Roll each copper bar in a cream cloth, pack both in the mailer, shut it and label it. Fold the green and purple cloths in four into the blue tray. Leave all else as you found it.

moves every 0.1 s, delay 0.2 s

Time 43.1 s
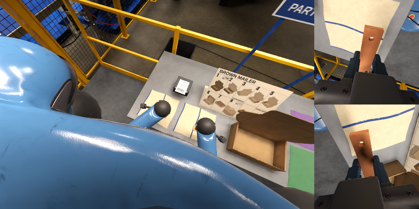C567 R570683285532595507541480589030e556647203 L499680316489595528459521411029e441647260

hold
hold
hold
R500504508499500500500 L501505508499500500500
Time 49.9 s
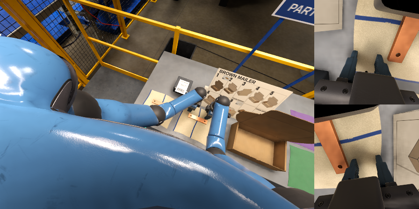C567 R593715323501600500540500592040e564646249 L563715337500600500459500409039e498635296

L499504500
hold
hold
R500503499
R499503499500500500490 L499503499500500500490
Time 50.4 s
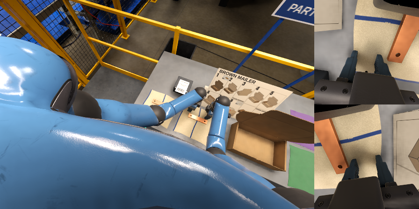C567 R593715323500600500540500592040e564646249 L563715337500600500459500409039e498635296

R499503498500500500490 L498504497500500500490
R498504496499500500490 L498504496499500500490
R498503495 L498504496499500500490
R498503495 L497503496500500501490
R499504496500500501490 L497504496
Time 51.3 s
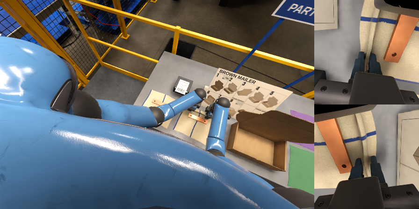C567 R592715321500600501540499592020e563646247 L562715335501600500459500409010e496636294

R498504495499500500495 L497503495
R498504495 L497504496
L498504497
R499503497
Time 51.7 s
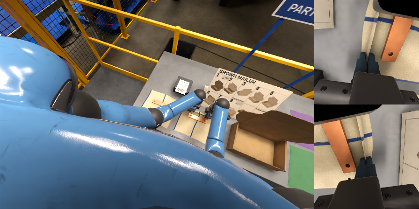C567 R591715319501600501540499592002e563647245 L561715333500600501459501409007e495637293

hold
R500504498
hold
hold
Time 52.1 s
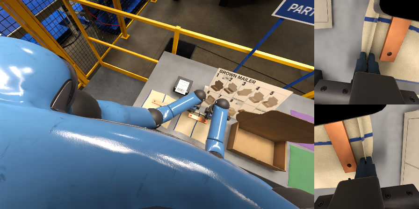C567 R591715319501600500540499592002e562647245 L561715333500600501459501409007e495638293

R500502498501500500500 L498502498500500500500
R499499497503500499500 L497500497502500499500
R499496496504501498500 L497496496505501498500
R498493496506501497500 L497493496507501497500
R498493495510500496500 L497492495509500496500
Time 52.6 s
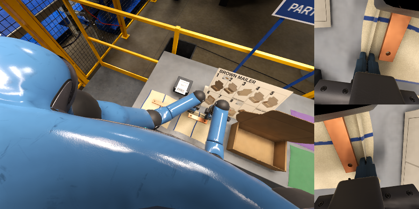C567 R591715318501600503540496591002e561647242 L560715332502600503459503409007e493639291

R498494495512500495500 L497494494512500495500
R497494494513500494500 L497495494514500494500
R497495493514500494500 L496496494514500494500
R497497493515500494500 L497497493514500494500
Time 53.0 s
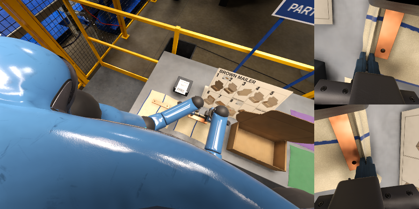C567 R590712316508598519540480589002e557649232 L560712330508598519460520411007e485643285

R497498493515500493500 L497498493515500493500
R497499493515500493500 L496499493515500493500
R497500493514500493500 L496501493514500494500
R497501494513500494500 L497502494513500494500
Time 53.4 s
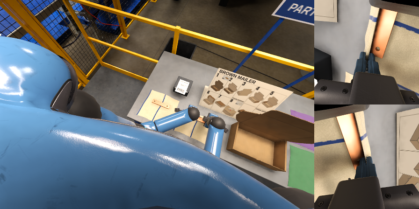C567 R588710313517590540537457582002e551649217 L558711327518590540463543418007e475647277

R498502495512500495500 L498502495511500495500
R499502496509500496500 L499501496508500496500
R499502497505500498500 L499502497505500498500
R499501498502500499500 L499502499503500499500
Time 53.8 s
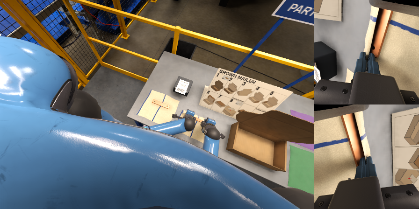C567 R587711310524579556532439572002e547647205 L557711324525580555467561427007e467649273

hold
hold
hold
hold
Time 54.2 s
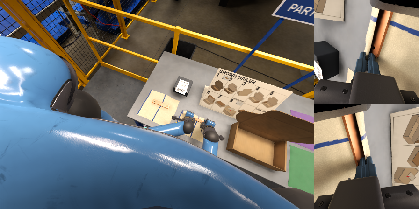C567 R587711310526577559531436570002e547646202 L557711324527576559469565430007e465649272

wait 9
R500501500506500498500 L499503500505499498500
R500501500511500495506 L499503499510499496500
R499501499510500495500 L499503500510500496500
R500500501508500497516 L499502501507500498511
R501498503 L500500503503500499500
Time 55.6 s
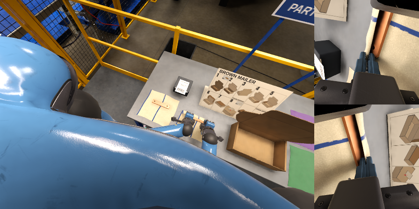C567 R587711310529570565529429564002e546645200 L557711324529570565472571436007e464649271

R502497504 L501499505501500500500
L501499504
hold
hold
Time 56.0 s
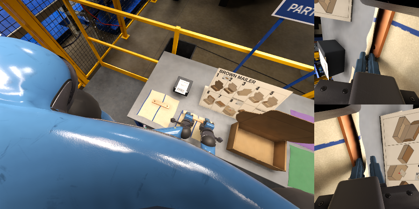C567 R588709311531564570526423559017e546645198 L557710325531565570474576441012e464649271

hold
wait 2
R500501497 L499502498499500501500
R499501494 L498501494498500501500
R498500489499500501500 L495500490
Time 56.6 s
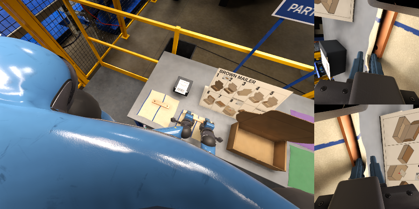C567 R588709311531564570526424559018e546645199 L557709325531564570474577441017e464649271

R497498485498500501500 L494499486498500501500
R496497483497501501500 L493497485498500502500
R495497485496501501506 L494496485497500502503
R494498485493500503500 L494497485492500503500
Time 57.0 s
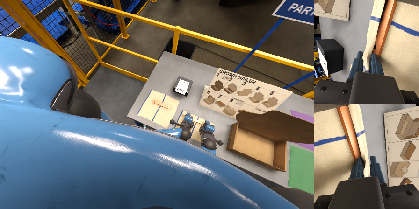C567 R586709305530566569527425560018e544643195 L555709320530567568473575439018e461649270

R494497486489500505505 L493498486488499505505
R494497485486500506500 L493497486486499506500
R493497485485500507500 L494497485486500507500
R493497485486500506500 L494497484486501507500
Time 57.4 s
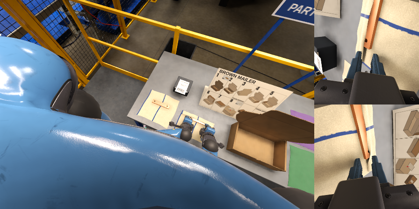C567 R584707299527576559531435569024e543642191 L552708313525577559469564430023e459649270

R493498485486500506505 L494497485486500506505
R493498485486500507500 L493498485486500506500
R494499486486500507500 L493499485486500506500
R494502486486500506500 L493502486486500507500
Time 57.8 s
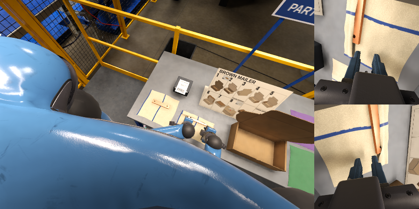C567 R581706292519589541537455581023e543643193 L549706306518590541464544418028e460649270

R494504486486500506500 L494505486486500507500
R494508487486500506500 L494508486486500506500
R494511487486500506500 L494510486486500506500
R494512488487500506500 L495512488487500506500
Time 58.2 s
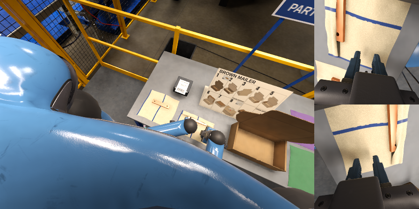C567 R578707285510597521540477589028e544644197 L546708300509597520460522411028e463649271

R495511490489500505500 L496511490489500505500
R497508492492500504500 L496509493492500504500
R498505495495500503500 L498506496495500502500
R499503497497500501500 L499502497
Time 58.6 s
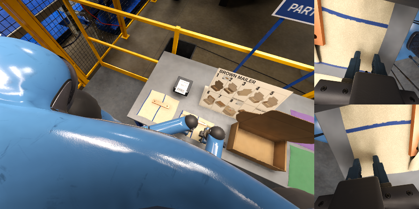C567 R575713280502600503541496591028e546646203 L544713295500600502459502409028e466649272

hold
hold
hold
hold
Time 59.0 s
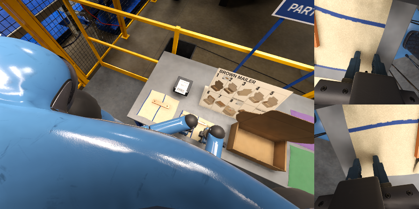C567 R575714279500600500541500591028e547647205 L544714294499600499459499409028e467648273

hold
L500501501
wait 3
R502497507 L505496505
R505494515 L511493511
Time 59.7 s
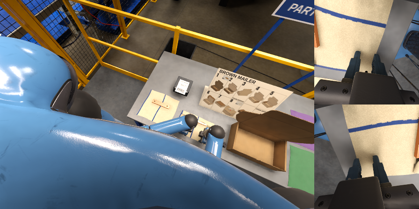C567 R575714279500600500541500591028e547647205 L544714294499600499459499409028e467648273

R509492524 L516491519500499500500
R513492531500499500500 L519491527
R516494538 L520494535
R517498540 L519498539
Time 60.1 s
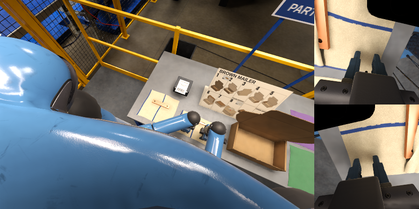C567 R578711286500600500541500591028e549648211 L548711299500600500460499409028e472648275

R514499531 L514499532
R509500520 L509500520
R504501509501500500500 L504502509
R501503502 L501502502501500499500
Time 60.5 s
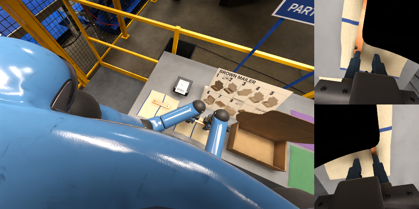C567 R584710301500600499540501591028e555649226 L556710314499600499460499408028e483644281

R500504499 L499504499
R500505500 L499505499
R500505500 L500505500
R500503500
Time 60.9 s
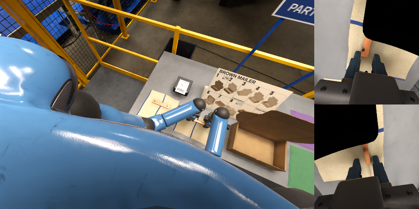C567 R585711304500600500540500591028e556649230 L557711317500600500460500408028e485644283

L500501500
hold
hold
hold
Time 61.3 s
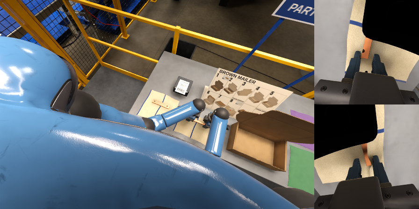C567 R585712304500600500540500591028e556649229 L557713316500600500460500408028e485644283

R499502498 L499501498
R498503495499501501500 L498502496500501501500
R497503493 L497502494
R497503492 L497502493
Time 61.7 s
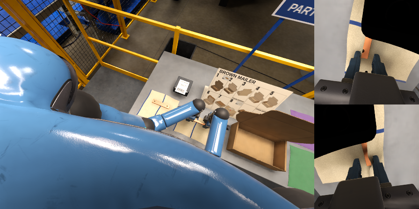C567 R585713304500600501540499591028e556649229 L557713316500600500460500408028e485644283

R496503492 L497501494
R496503492 L497501494
R497503492 L497502494
R497503492 L497502493
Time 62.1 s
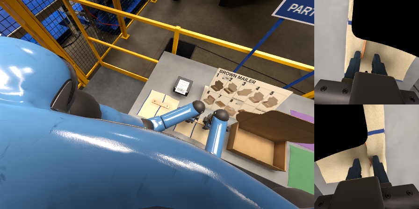C567 R584713301500600501541499591028e555649227 L556713314500600500459500409028e483644282

R496503491 L497501493
R496503492 L497501493
R498503494
L499501498
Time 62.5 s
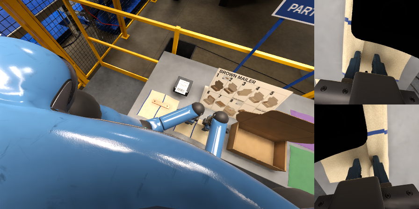C567 R583713299500600501541499591028e554649224 L555713311500600500459500409028e482645280

hold
hold
R499501498 L500500500
R499499497 L499498499
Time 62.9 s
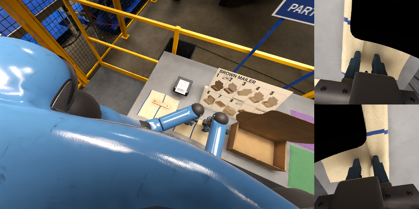C567 R583713298500600501541499591028e554649223 L554713310500600500459500409028e481645280

R499497496 L499495498
R499495496499499500500 L498494497
R497496493 L496496493500499499500
R494498487 L493498488
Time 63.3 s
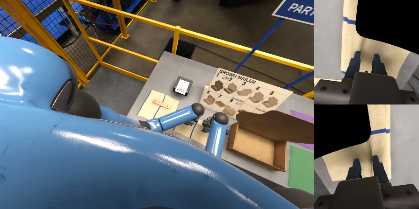C567 R582712296499600500541500591028e553649222 L554711309499600500459500409028e480645279

R490500476 L487500479
R487502468 L482501472
R488503471 L483503475
R491504479 L488505482
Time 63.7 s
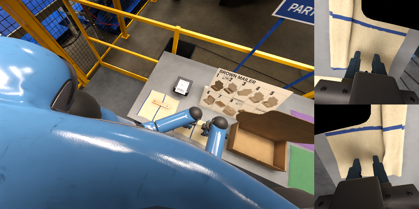C567 R579711288499600499540501592028e551649216 L549711302500600500460500408028e475647276

R494506486 L492506489
R496507490499500500500 L495506493
R498505494 L497506496
R499503498 L498504498
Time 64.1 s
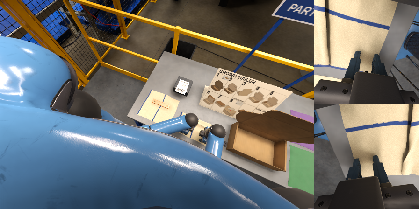C567 R576713280500600499540501592028e548647207 L544713295500600500460500408028e468648273

R499502499
hold
hold
hold
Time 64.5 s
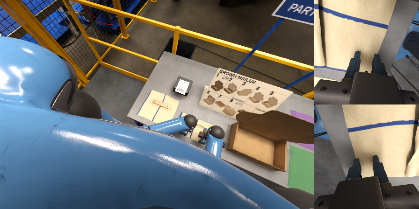C567 R575715279500600499540501592028e547647205 L543714294500600500460500408028e467649272

R498500501501500500500
R495499502501501499500
hold
hold
R500500500
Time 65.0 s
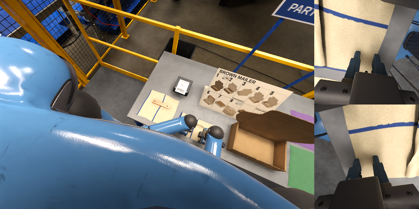C567 R574715279500600500541500591028e547647204 L543714294500600500460500408028e467649272

hold
L500501500
R500503500 L500503500
R500505500 L500505500
R500504500 L500505500
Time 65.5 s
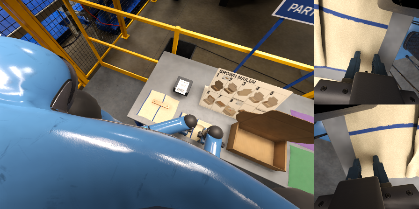C567 R574714279500600500541500591028e547647204 L543714294500600500460500408028e467649272

R500505500 L500505500
R500504500 L500504500
hold
R500503500 L500503500
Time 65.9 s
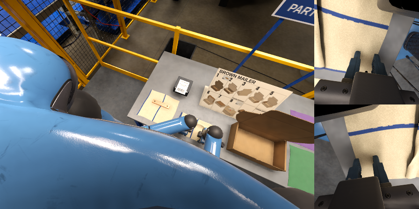C567 R574715280501600500541500591028e548647205 L544715294500600500460500408028e468649273

R500503500500500500490 L500503500500500500491
R500502501500500500490 L500503501
R501502502 L501503502500500500490
L501503503
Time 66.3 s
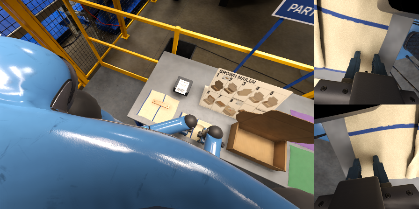C567 R574715280501600500541500591028e548647205 L544715294500600500460500408028e467649273

R501502503500500500490 L501503503500500500491
R501502503500500500491 L500503503500500500491
R502503503 L500503503500500500497
R502502503500500500497 L500503503
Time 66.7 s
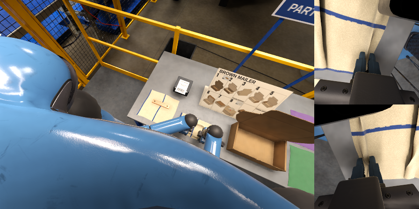C567 R574715281501600500541500591009e548647206 L545715295500600500460500409008e468648273

R502503503 L500503503
R502503503 L501503504
L501504504
R501502502
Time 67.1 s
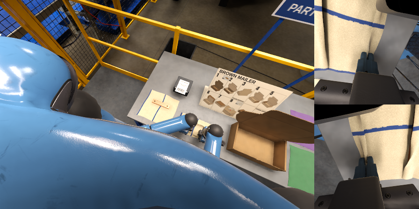C567 R575715282500600500541500591006e548647207 L545715296500600500460500409003e469648274

R501503501500500500490 L500503501
hold
hold
hold
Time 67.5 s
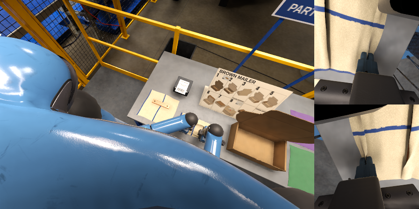C567 R575715282500600500541500591002e549647208 L545715297500600500460500409003e469648274

R501500502 L499500501
R501496504 L500496502
R503490507 L502490504500500501495
R504484511500499501500 L503484506
R506480514 L504480510
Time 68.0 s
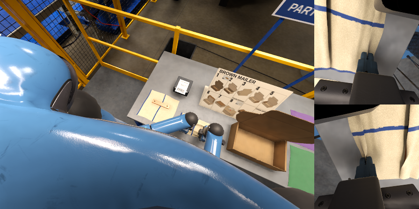C567 R575714283500600500541500591002e548647208 L545714297500600500460500409002e469648273

R508478517 L506478515
R509480521499500500500 L509480521
R511483524498500501500 L511483525498500501500
R512487526495500502500 L512487527495500502500
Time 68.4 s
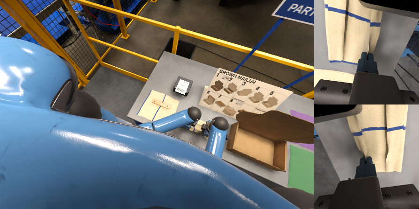C567 R578705290500600500540500592002e551648214 L548705303500600500459499409002e472648275

R513491528493501503500 L513491528494500503500
R513497528492501503500 L513497528493500504500
R512503527491500504500 L512503527492500504500
R510509524491500504500 L510509524491500504500
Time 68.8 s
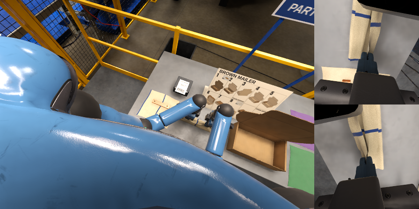C567 R583700302496600492541509591002e556649230 L553700315496600492460491409002e482645282

R509514520492500503500 L509514521492500504500
R507516516494500503500 L507516516493500503500
R505515512495500502500 L505516512495500502500
R504514508496500502500 L504514508496500501500
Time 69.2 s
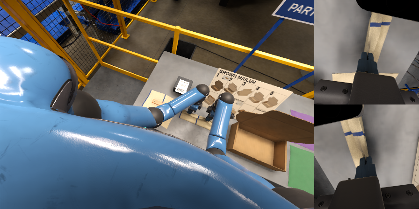C567 R588705311490597478539524589002e563646248 L557705325490597479461476411002e495637293

R502512505497500501500 L502512505497500501500
R501509503498500501500 L501509502498500501500
R500506501 L500506501
R500503500
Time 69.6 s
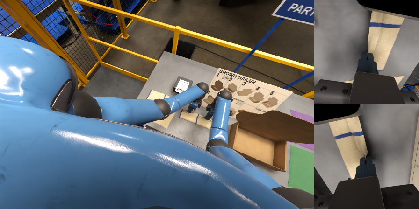C567 R589711315488595472539530587002e567642257 L559711328487595473461470413002e503630301

hold
L500500499
hold
L500500500499500500500
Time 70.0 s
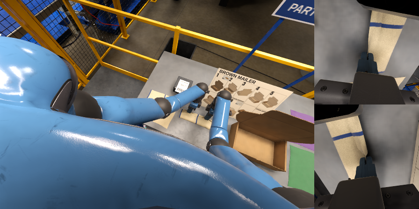C567 R589712315487595472539531587002e568642259 L559712328487595472461470413002e504628302

L500499500
hold
hold
R499502498505500497500 L499503498506500498500
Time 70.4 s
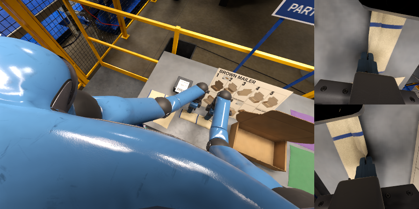C567 R589712315487595472539531587002e568642258 L559712328487595472461469413002e504628303

R499504497511500495500 L499505497512500495500
R499504497514500494500 L498505497514500494500
R499503498514500493500 L499503499514500494500
R500503500514500493500 L501503501514500493500
